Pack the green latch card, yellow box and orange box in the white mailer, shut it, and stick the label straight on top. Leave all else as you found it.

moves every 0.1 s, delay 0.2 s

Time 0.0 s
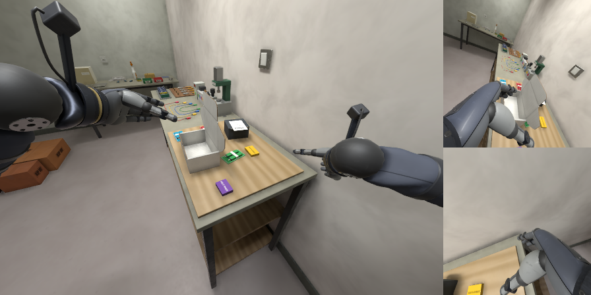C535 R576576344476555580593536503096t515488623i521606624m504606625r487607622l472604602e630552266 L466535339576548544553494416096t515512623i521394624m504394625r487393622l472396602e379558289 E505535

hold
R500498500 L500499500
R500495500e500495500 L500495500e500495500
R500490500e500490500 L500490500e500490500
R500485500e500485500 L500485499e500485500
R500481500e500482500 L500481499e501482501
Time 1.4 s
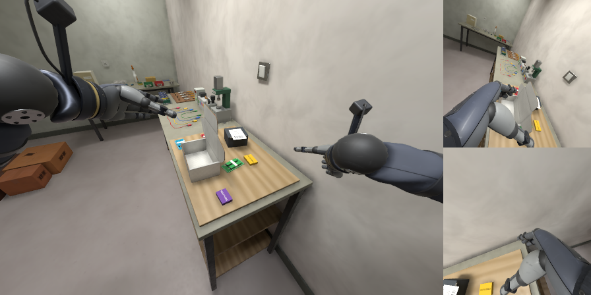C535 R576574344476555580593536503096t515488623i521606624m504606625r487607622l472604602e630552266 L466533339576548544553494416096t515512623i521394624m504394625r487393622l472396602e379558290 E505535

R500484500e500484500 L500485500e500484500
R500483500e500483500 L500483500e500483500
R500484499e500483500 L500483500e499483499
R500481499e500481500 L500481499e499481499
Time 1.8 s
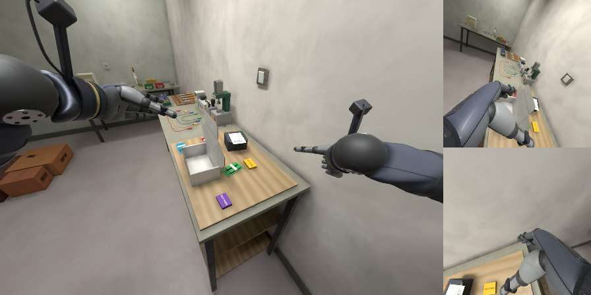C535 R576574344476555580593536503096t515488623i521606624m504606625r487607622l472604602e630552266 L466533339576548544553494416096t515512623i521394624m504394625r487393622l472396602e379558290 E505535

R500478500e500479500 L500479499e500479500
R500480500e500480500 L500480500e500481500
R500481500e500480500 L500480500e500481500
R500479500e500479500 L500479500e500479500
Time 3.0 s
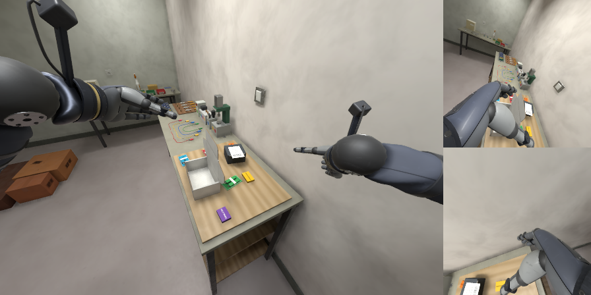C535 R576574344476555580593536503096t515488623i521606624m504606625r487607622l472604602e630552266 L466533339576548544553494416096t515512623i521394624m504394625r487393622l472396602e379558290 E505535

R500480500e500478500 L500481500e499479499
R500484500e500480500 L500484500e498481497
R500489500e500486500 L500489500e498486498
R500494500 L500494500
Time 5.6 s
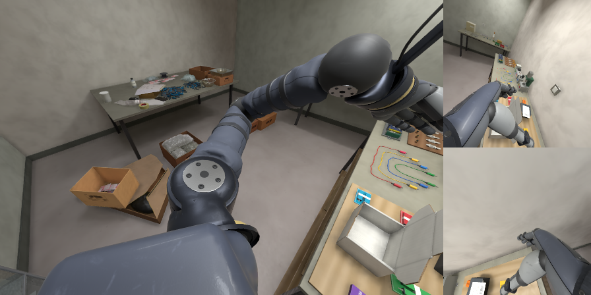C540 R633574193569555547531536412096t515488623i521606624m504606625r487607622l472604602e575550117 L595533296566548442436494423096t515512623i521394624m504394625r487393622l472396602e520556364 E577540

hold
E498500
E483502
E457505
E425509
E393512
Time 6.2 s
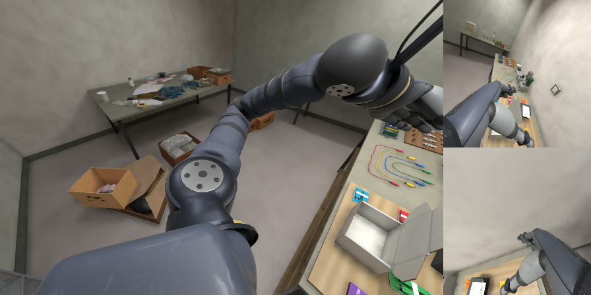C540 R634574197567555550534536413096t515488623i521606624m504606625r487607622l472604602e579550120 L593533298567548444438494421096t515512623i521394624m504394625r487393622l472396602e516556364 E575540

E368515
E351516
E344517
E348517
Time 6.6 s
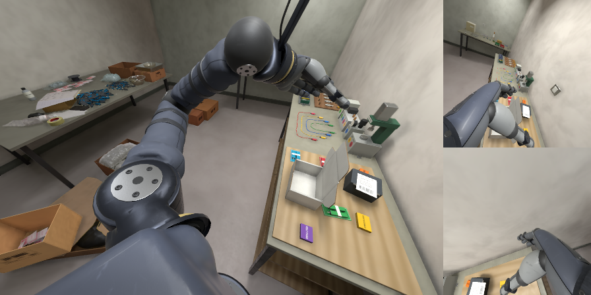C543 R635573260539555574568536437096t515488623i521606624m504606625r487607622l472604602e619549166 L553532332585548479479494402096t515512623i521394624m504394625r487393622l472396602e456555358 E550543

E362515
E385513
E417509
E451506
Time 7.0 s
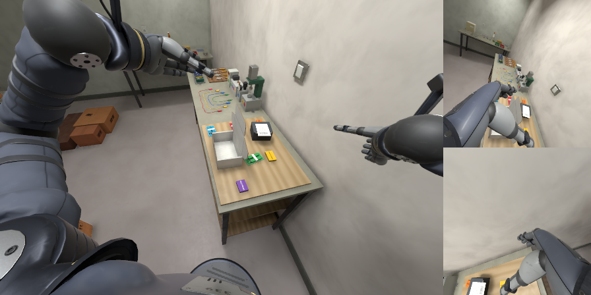C547 R591572334488555583593536490096t515488623i521606624m504606625r487607622l472604602e634548249 L482530345581548533541494409096t515512623i521394624m504394625r487393622l472396602e388554308 E513547

hold
hold
hold
hold
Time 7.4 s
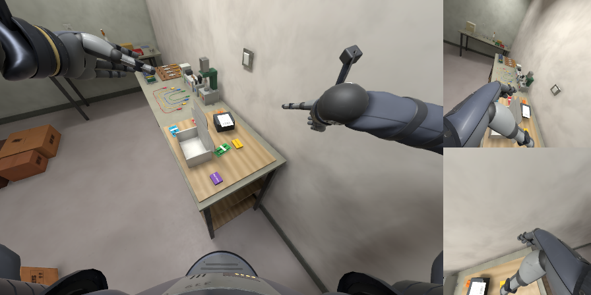C549 R566571352470555578593536511096t515488623i521606624m504606625r487607622l472604602e626547279 L457530338572548551560494420096t515512623i521394624m504394625r487393622l472396602e374553281 E500549

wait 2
R495500500
R489500500
R478500501500499501500
R469500502
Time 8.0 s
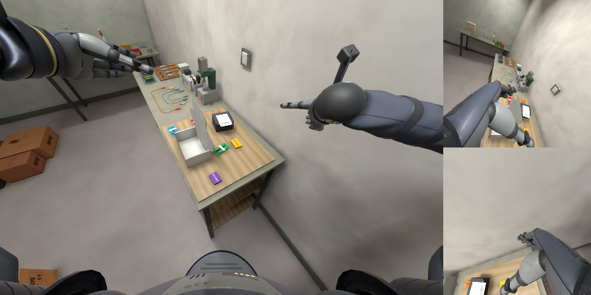C549 R564571353469555578592536511096t515488623i521606624m504606625r487607622l472604602e626547280 L457530338572548551560494421096t515512623i521394624m504394625r487393622l472396602e374553281 E500549

R465500502
R466501500
R474500498e478492520
R485499497500501499500e486489512
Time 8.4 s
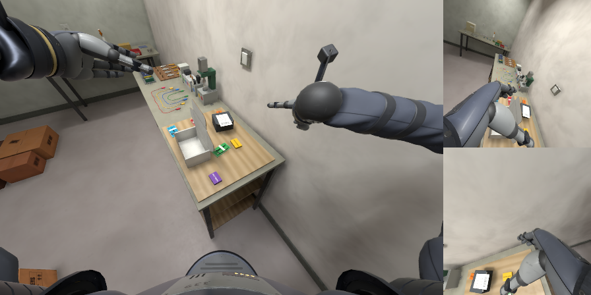C549 R553571353468554578592537512096t515488623i521606624m504606625r487607622l472604602e618547290 L457530338572548551561494421096t515512623i521394624m504394625r487393622l472396602e374553280 E500549

R494499498
hold
hold
hold
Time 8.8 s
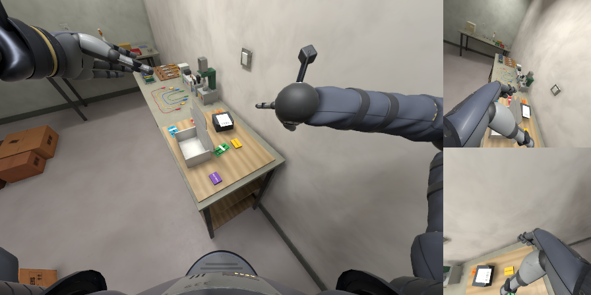C549 R545571353469555578593536511096t515488623i521606624m504606625r487607622l472604602e612544296 L457530338572548551560494421096t515512623i521394624m504394625r487393622l472396602e374553280 E500549

hold
B500500503
B500500510
B500500518
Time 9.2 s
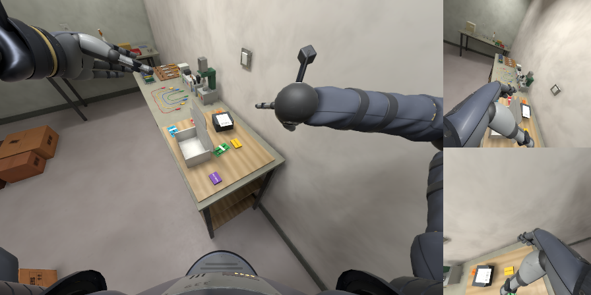C549 R545571353469555578592536511096t515488623i521606624m504606625r487607622l472604602e611544296 L457530338572548551560494421096t515512623i521394624m504394625r487393622l472396602e374553280 E500549

B500500525
R498499500 L498500500 B500500531
B500500537
L499500499 B500500543
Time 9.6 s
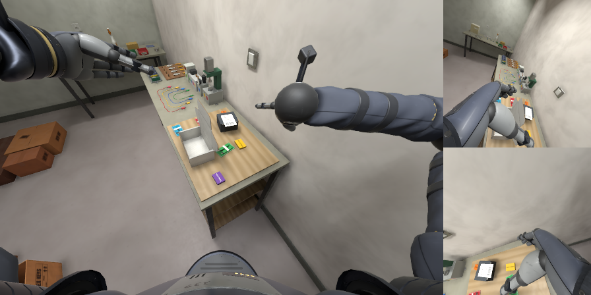C549 R545571353469555578592537511096t515488623i521606624m504606625r487607622l472604602e611544296 L457530338572548551560494421096t515512623i521394624m504394625r487393622l472396602e374553280 E500549

B500500549
R499500500 B500500555
B500500560
B500500565
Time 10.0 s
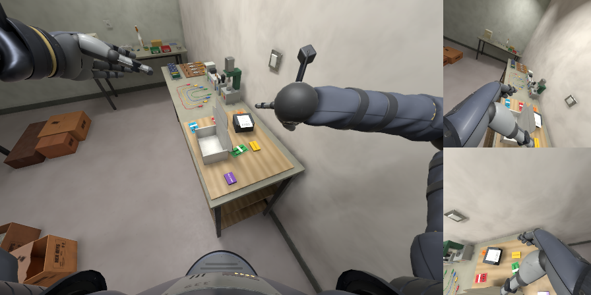C549 R545571353469555578592536511096t515488623i521606624m504606625r487607622l472604602e611544296 L456530338572548551560494421096t515512623i521394624m504394625r487393622l472396602e373553280 E500549

B500500570
L499500499 B500500574
B500500577
B500500580
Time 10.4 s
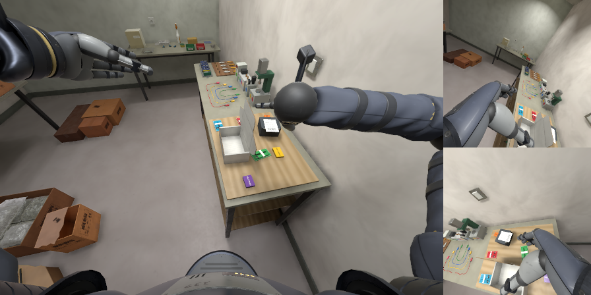C549 R545571353469555578592536511096t515488623i521606624m504606625r487607622l472604602e611544296 L457530338572548551560494421096t515512623i521394624m504394625r487393622l472396602e374553280 E500549

B500500582
B500500584
B500500585
R499500499 B500500587
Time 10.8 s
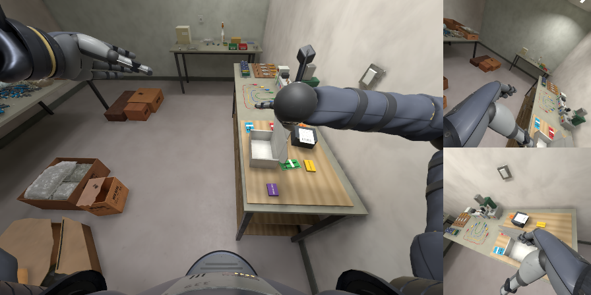C549 R545571353469555578592536511096t515488623i521606624m504606625r487607622l472604602e611544297 L456530338572548551560494421096t515512623i521394624m504394625r487393622l472396602e373553280 E500549

B500500587
B500500586
B500500584
B500500583
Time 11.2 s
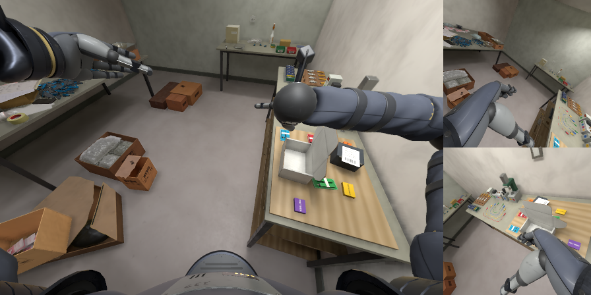C549 R544571353469555578592536511096t515488623i521606624m504606625r487607622l472604602e611544297 L456530338572548551560494421096t515512623i521394624m504394625r487393622l472396602e373553280 E500549

B500500581
B500500579
B500500575
R501499500 B500500571
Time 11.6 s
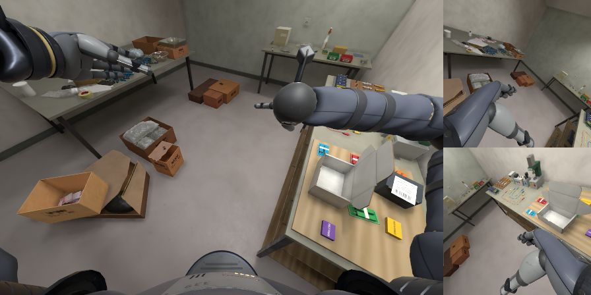C549 R544572353469555578592536511096t515488623i521606624m504606625r487607622l472604602e611544297 L456530338572548551560494421096t515512623i521394624m504394625r487393622l472396602e373553280 E500549

B500500566
B500500562
L501499500 B500500557
B500500551
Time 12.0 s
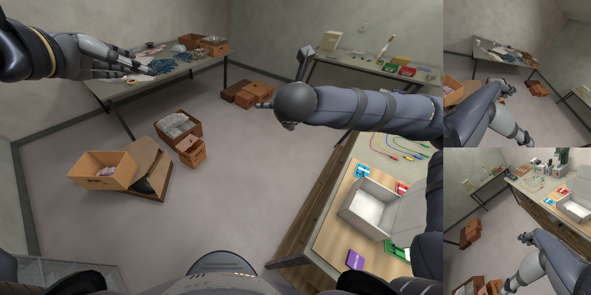C549 R545571353469555578593536511096t515488623i521606624m504606625r487607622l472604602e611544297 L456530338572548551560494421096t515512623i521394624m504394625r487393622l472396602e374553280 E500549

B500500545
R501500499 L501500500 B500500539
B500500533
B500500526
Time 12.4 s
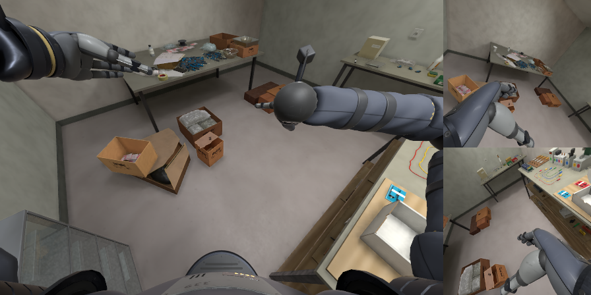C549 R545571353469555578593536511096t515488623i521606624m504606625r487607622l472604602e611544297 L456530338572548551560494421096t515512623i521394624m504394625r487393622l472396602e374553280 E500549

R501500500 B500500519
L501500500 B500500512
R502500500 L502500500
B503500498
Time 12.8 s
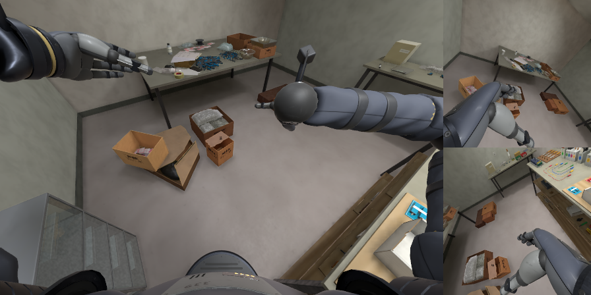C549 R545571353469555578593536511096t515488623i521606624m504606625r487607622l472604602e611544297 L456530338572548551560494421096t515512623i521394624m504394625r487393622l472396602e374553280 E500549

B509500490
B517500481
B524499472
R501502503 B531499465
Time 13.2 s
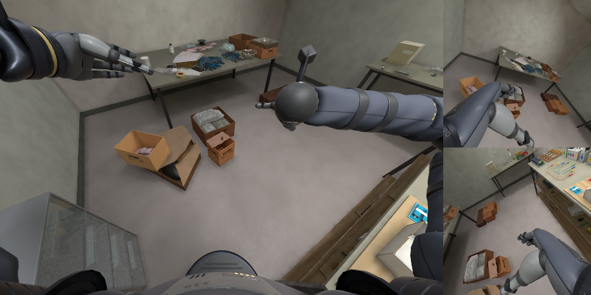C549 R545571353469554578592536511096t515488623i521606624m504606625r487607622l472604602e612544297 L457530338572548551560494421096t515512623i521394624m504394625r487393622l472396602e374553281 E500549

R502502502 L502501504 B537499459
B543498453
B549498445
L502500501 B554497441
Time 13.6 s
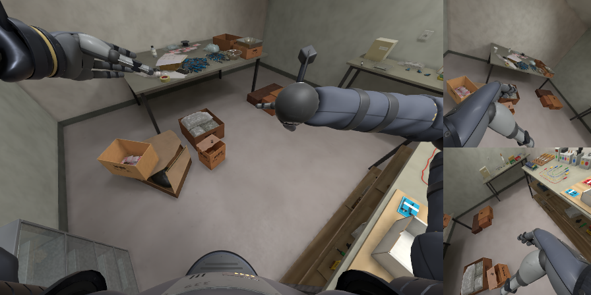C549 R545571353469555578593536511096t515488623i521606624m504606625r487607622l472604602e612544296 L457530338572548551560494421096t515512623i521394624m504394625r487393622l472396602e374553281 E500549

R502501502 B559497436
B563496431
B567495427
L502500501 B569495424
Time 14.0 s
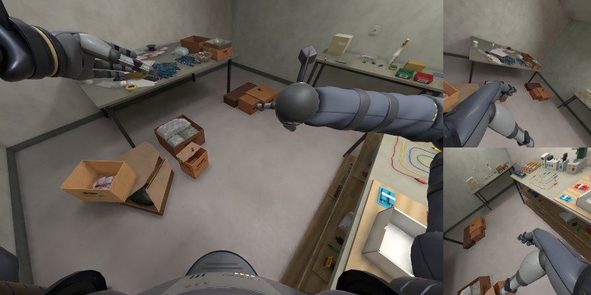C549 R546571353469555578593536511096t515488623i521606624m504606625r487607622l472604602e612544296 L457530338572548551560494421096t515512623i521394624m504394625r487393622l472396602e375553281 E500549

B571495423
B573495422
B574494420
L502500500 B573494420
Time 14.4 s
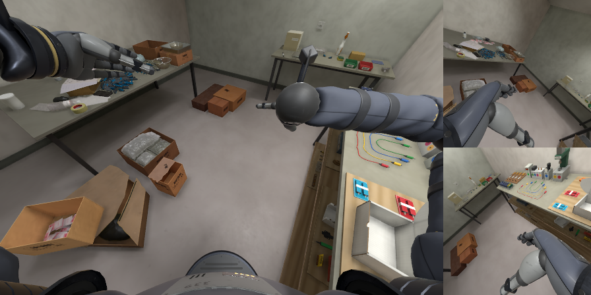C549 R546571353469555578593536511096t515488623i521606624m504606625r487607622l472604602e612544296 L457530338572548551560494421096t515512623i521394624m504394625r487393622l472396602e374553281 E500549

B572494421
B571494424
B569495426
B566495430
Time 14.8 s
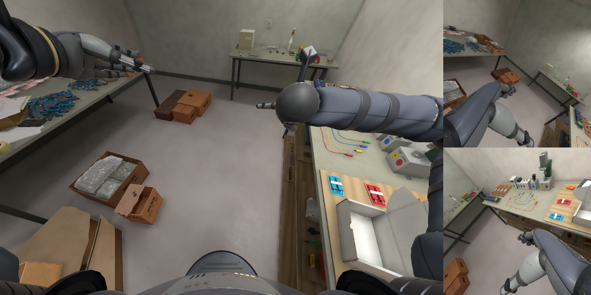C549 R546571353469555578593536511096t515488623i521606624m504606625r487607622l472604602e612544295 L457530338572548551560494421096t515512623i521394624m504394625r487393622l472396602e375553280 E500549

B562495433
B558496437
B553496444
B548497450
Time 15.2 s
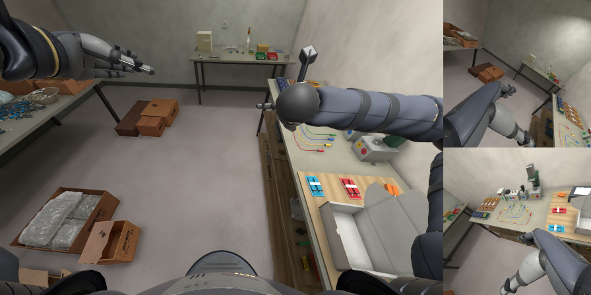C549 R546571353469555578593536511096t515488623i521606624m504606625r487607622l472604602e612544295 L457530338572548551560494421096t515512623i521394624m504394625r487393622l472396602e375553280 E500549

B542497456
R499499498 L499499497 B536498463
B529498470
L499499497 B522499479
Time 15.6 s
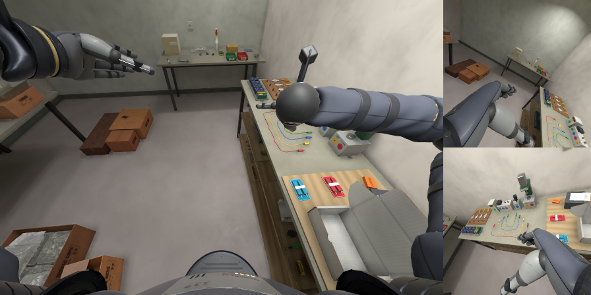C549 R546572353469555578592537511096t515488623i521606624m504606625r487607622l472604602e612544295 L457530338572548551560494421096t515512623i521394624m504394625r487393622l472396602e374553280 E500549

B515499486
R498498498 B508499493
L498499497 B502499496
B500499492
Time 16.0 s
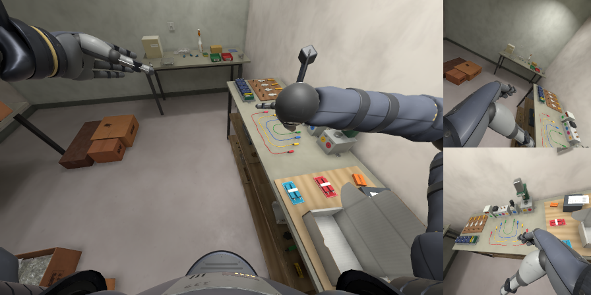C549 R545572353469555578592537511096t515488623i521606624m504606625r487607622l472604602e611544295 L457530338572548551560494421096t515512623i521394624m504394625r487393622l472396602e374553280 E500549

B501499482
B502499472
R504502501 L504500503 B502499465
B502499459
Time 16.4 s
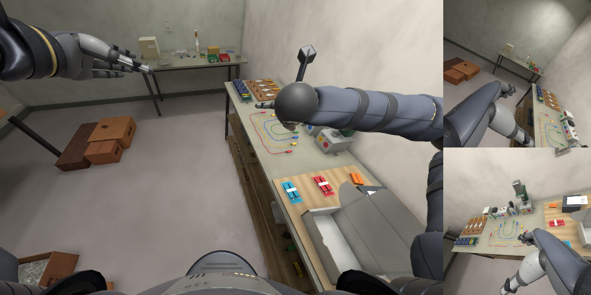C549 R545571353469555578593536511096t515488623i521606624m504606625r487607622l472604602e612544297 L457530338572548551560494421096t515512623i521394624m504394625r487393622l472396602e374553281 E500549

B503499452
L500500498 B504499446
B504499440
R501500501 B504499435
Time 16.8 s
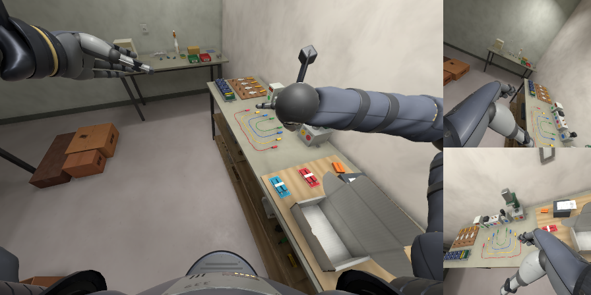C549 R545572353469555578592536511096t515488623i521606624m504606625r487607622l472604602e612544296 L457530338572548551560494421096t515512623i521394624m504394625r487393622l472396602e374553281 E500549

B504499430
B505499425
L501499499 B505498422
R501500499 B505498419
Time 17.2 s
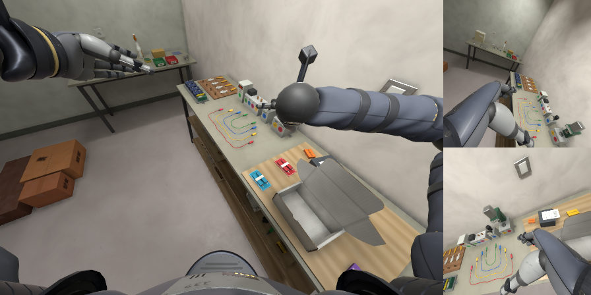C549 R546571353469555578592536511096t515488623i521606624m504606625r487607622l472604602e612544296 L457530338572548551560494421096t515512623i521394624m504394625r487393622l472396602e374553280 E500549

B505498418
B505498417
B504498417
B504498417
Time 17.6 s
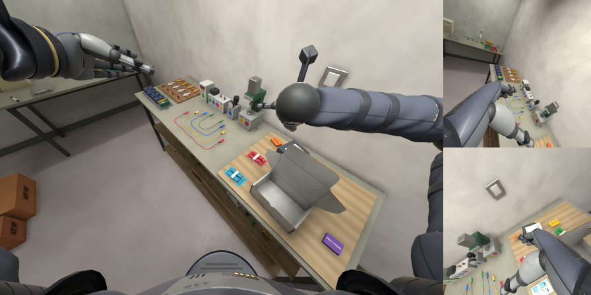C549 R546571353469555578592536511096t515488623i521606624m504606625r487607622l472604602e612544296 L457530338572548551560494421096t515512623i521394624m504394625r487393622l472396602e374553281 E500549

B504498418
B505498421
B504498424
B504498428
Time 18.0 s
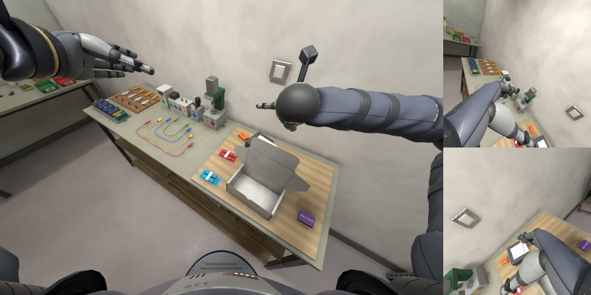C549 R546571353469555578592536511096t515488623i521606624m504606625r487607622l472604602e612544296 L457530338572548551560494421096t515512623i521394624m504394625r487393622l472396602e374553281 E500549

B503498433
R499499499 B503498438
B502498444
B501498449
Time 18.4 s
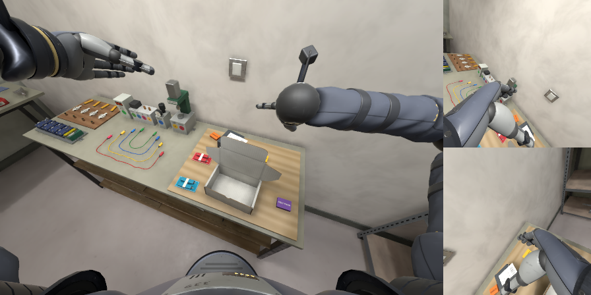C549 R546572353469555578592536511096t515488623i521606624m504606625r487607622l472604602e612544296 L457530338572548551560494421096t515512623i521394624m504394625r487393622l472396602e374553281 E500549

B501498456
B501498463
L499500499 B501498472
R499500500 B500497481
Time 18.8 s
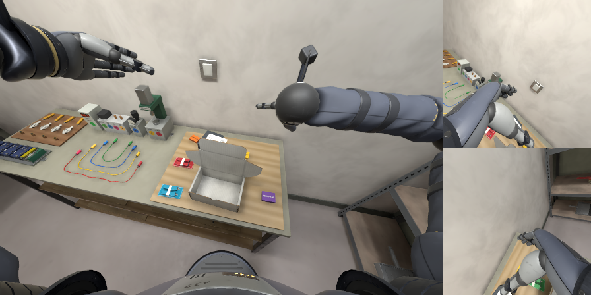C549 R545571353469555578592536511096t515488623i521606624m504606625r487607622l472604602e612544296 L457530338572548551560494421096t515512623i521394624m504394625r487393622l472396602e374553281 E500549

B499497489
R498499500 L498500499
hold
hold
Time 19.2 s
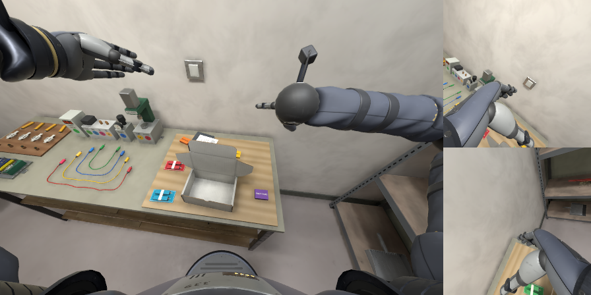C549 R545571353469555578592537511096t515488623i521606624m504606625r487607622l472604602e612544296 L457530338572548551560494421096t515512623i521394624m504394625r487393622l472396602e374553280 E500549

hold
hold
hold
hold
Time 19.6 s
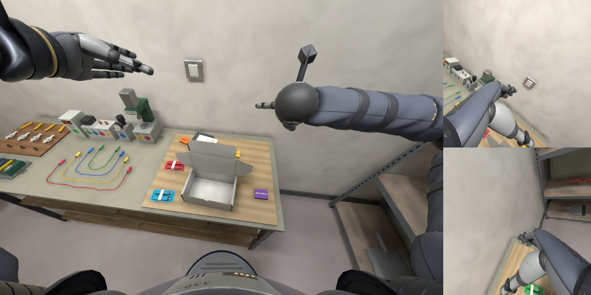C549 R545571353469555578592536511096t515488623i521606624m504606625r487607622l472604602e612544296 L457530338572548551560494421096t515512623i521394624m504394625r487393622l472396602e374553280 E500549

B500500500
Li499500500m500505500r500501500
Li497500500m500529496r500518501l500505503
Li496500500m501553477r501547490l503533506
Li495500500m502551460r502562461l507560489
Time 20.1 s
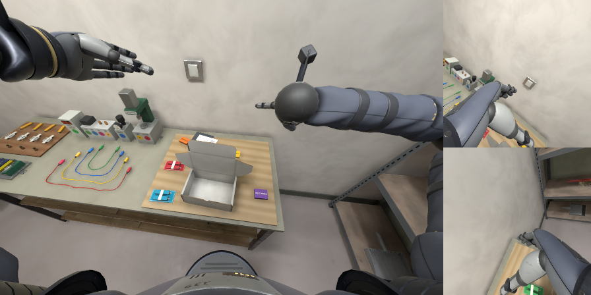C549 R545571353469555578592536511096t515488623i521606624m504606625r487607622l472604602e612544296 L457530338572548551560494421096t515512623i521394624m504395625r487393622l472396602e374553280 E500549

Lm502529456r502543450l507556460
Lm501510473r501516459l502528455
Ll501505473
Lm500501497r501500494
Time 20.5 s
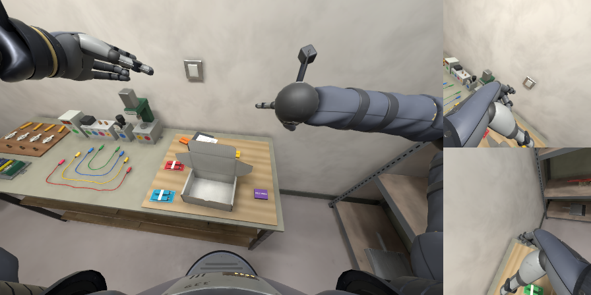C549 R545571353469555578592536511096t515488623i521606624m504606625r487607622l472604602e612544296 L457530338572548551560494421073t515512623i515395624m506454586r489458586l478457590e374553280 E500549

Lr501500498l501500498
Ll501500498
Lr500500499
Rm500499500 Ll500500498
Ri498500500m500488501r500494501l500499500
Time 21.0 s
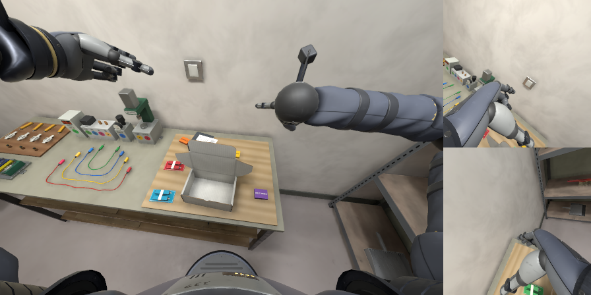C549 R545571353469555578592536511096t515488623i521606624m504606625r487607622l472604602e612544296 L457530338572548551560494421072t515512623i515395624m506457575r490460567l479462562e374553280 E500549

Ri496500500m500457488r500467498l502482507
Ri495500500m502443464r502439474l505451500 Ll500499499
Rm502458455r502446453l507438474
Ri498500500m502482467r504472453l505458452
Rl503486462
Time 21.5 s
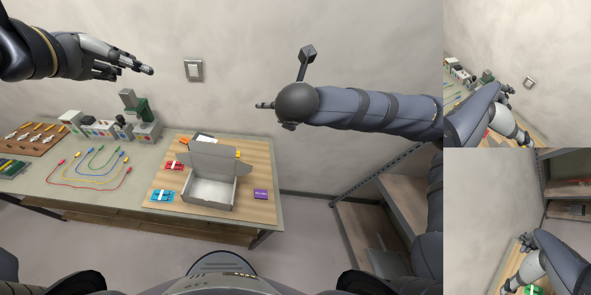C549 R545571353469555578592536511081t515488623i517606624m504562611r486568617l473581609e612544296 L457530338572548551560494421072t515512623i515395624m506457575r490460566l479462560e374553280 E500549

Rm500498493r500499492l500502483
Rr500500498l500501496
Rm500500497r500500496l501500497
hold
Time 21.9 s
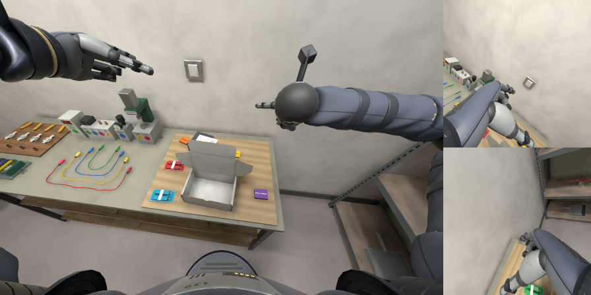C549 R545571353469555578592536511072t515488623i515605624m506544577r490540570l478539563e612544296 L457530338572548551560494421072t515512623i515395624m506457575r490460566l479461560e374553280 E500549

Rr500500498
Rr500500499
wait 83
R500503500498499501500t500505501i500495501
R500507501496498503500t500512502i500489502
